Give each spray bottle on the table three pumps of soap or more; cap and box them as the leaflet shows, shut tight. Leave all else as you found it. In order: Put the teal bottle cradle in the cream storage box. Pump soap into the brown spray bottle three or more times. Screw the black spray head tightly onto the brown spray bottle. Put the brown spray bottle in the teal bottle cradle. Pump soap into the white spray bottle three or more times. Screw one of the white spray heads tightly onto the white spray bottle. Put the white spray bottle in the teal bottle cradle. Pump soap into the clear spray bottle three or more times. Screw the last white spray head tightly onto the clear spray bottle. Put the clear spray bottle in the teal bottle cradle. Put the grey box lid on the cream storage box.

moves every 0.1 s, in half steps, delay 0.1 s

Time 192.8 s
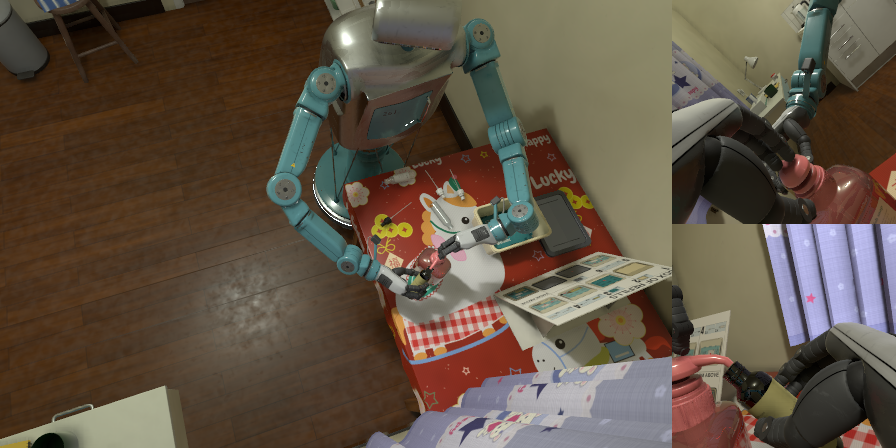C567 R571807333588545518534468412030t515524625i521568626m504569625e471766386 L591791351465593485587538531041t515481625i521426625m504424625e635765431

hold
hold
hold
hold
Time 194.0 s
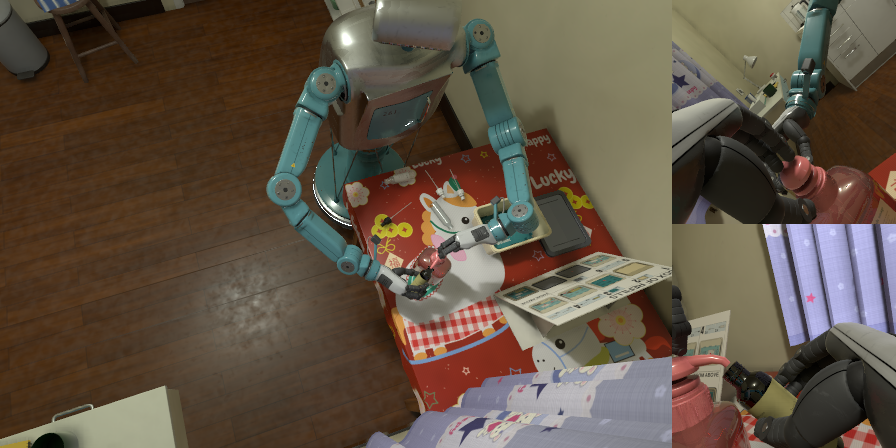C567 R571808333588545518534468412030t515524625i521568626m504569625e471766386 L591791351466593486588537531040t515481625i521426625m504427625e635765431

L502520500m499500501
Lm499499501
Lm500499501
hold
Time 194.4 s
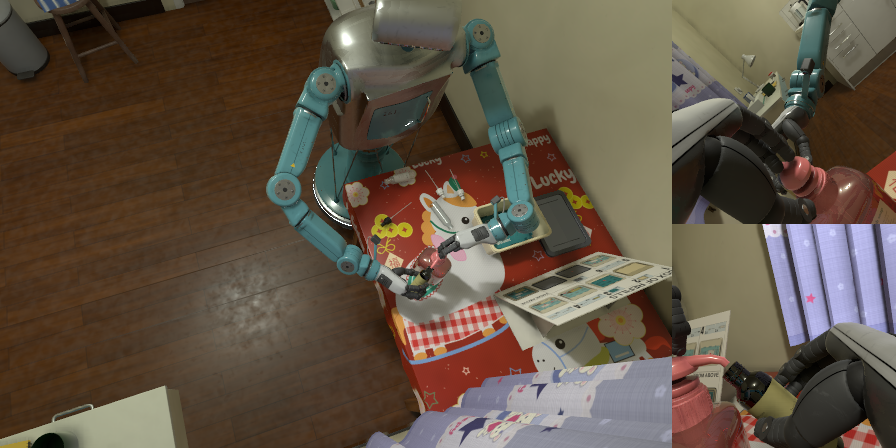C567 R571807333588545518534468412030t515524625i521568626m504569625e470766386 L591791351467593487588536531040t515481625i522426625m504427625e635764431

hold
Lm500499501
hold
hold
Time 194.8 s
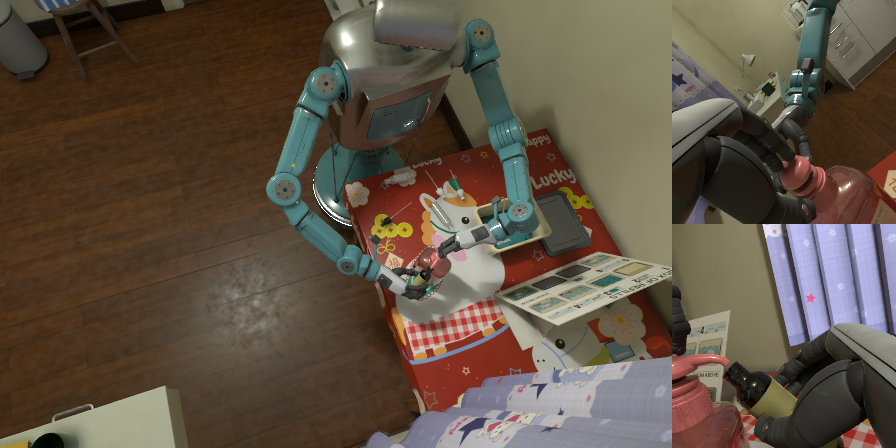C567 R571807333588545518534468412030t515524625i521568626m504569625e471766386 L591791351467593487588536532040t515481625i521426625m504426625e635764431

hold
hold
R500496498 L500512500
R500490498 L500502500m500500502
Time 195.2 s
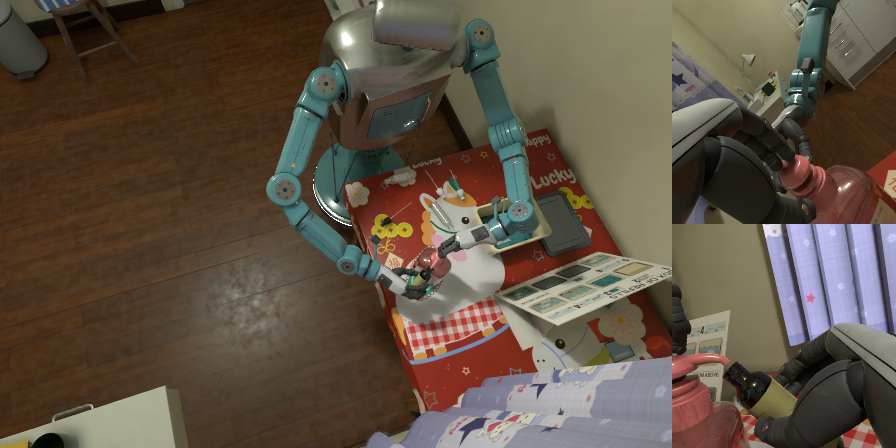C567 R571807333588545518534468412030t515524625i521568626m504569625e471766386 L591791351467593487588536532041t515481625i521426625m504425625e635764431

R500486498 L500490500503500497500
R500488498 L500482500e505482497
L500488500e505484497
L500500500
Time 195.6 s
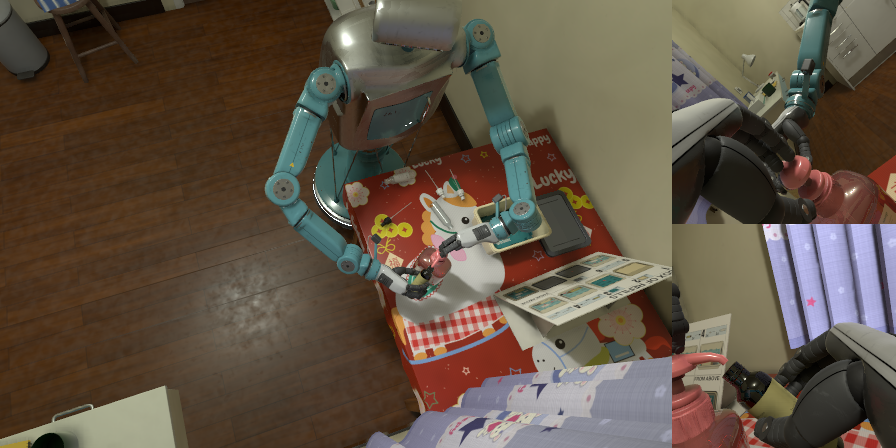C567 R571805333588545518534468412030t515524625i521568626m504569625e470765386 L591787351467594487588535532040t515481625i521426625m504426626e636762431

R500504500 L500514500m500500499
R500508500 L500528500
R500512500 L500534500
R500514500 L500536500
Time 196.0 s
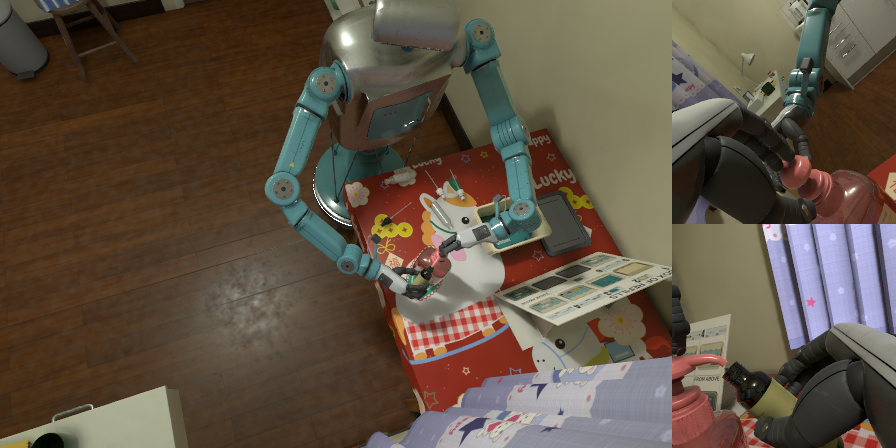C567 R571805333588545518534468412030t515524625i521568626m504569625e470765386 L591789351467594487588535532041t515481625i522426625m504424625e636762431

R500514498 L500534502m500502500
R502512498 L501530504
R502506498 L503526503
Li499500500m500504501
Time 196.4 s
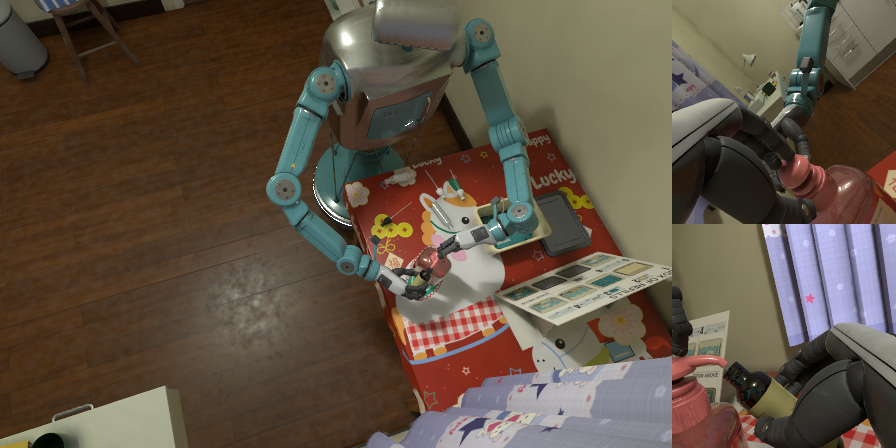C567 R571808333588545518534468412030t515524625i521568626m504569625e471766386 L591792351466593486588536532042t515481625i522425625m504423625e635764431

Li499501500m501505501
Rt503521494m500494498 L500520502m501506501
R500494498 L500508500
R500488500 L500496500m501507501
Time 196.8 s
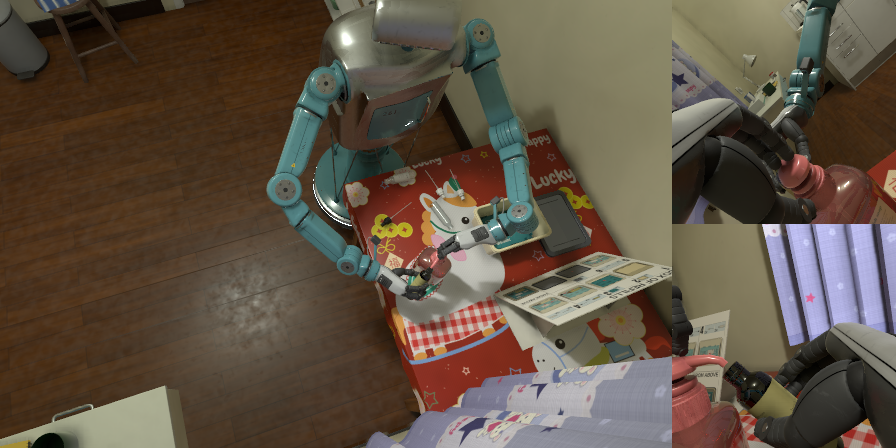C567 R571808333588545518534468412030t515524625i521568626m504569625e471766386 L591792351466593486587537532043t515481625i521424625m504422625e635764431

R500486500 L500484500
R500488500 L502480502m501507500
R500492500 L502488502
L502498502m500505499
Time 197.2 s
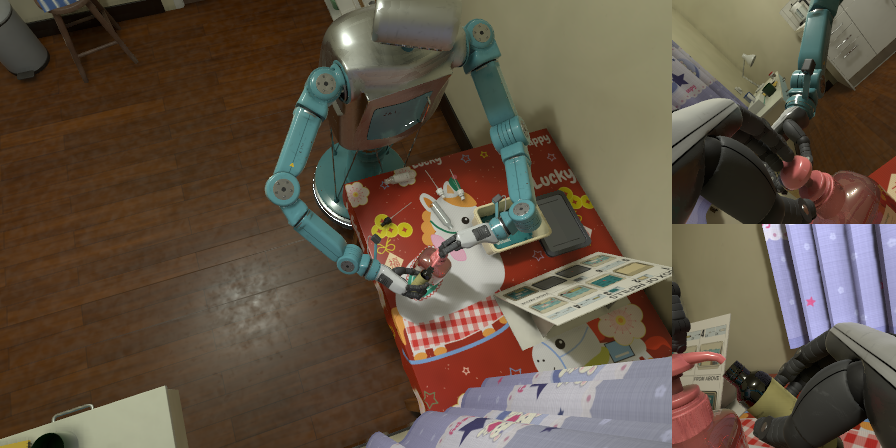C567 R571805333588545518534468412030t516524625i521568626m504569625e470765386 L591788351467594487588535532041t515481625i521425625m504425626e635762430

R500504500 L500514500m500501500
R500508498 L500528500m499498500
R502512500 L500536500m499497500
R502514500 L500536500m499496501
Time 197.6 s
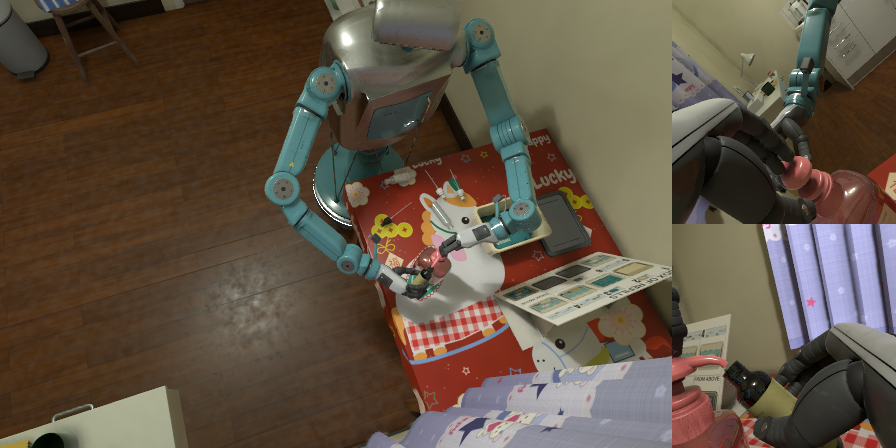C567 R571805333588544518534468412030t516524625i521568626m504569625e470765386 L591789351467594487588535532039t515481625i521425625m505430625e635762431

R500514498 L500534500m499496501
R499512496 L500530502m500496502
L500526502m500496503
Rt501521494
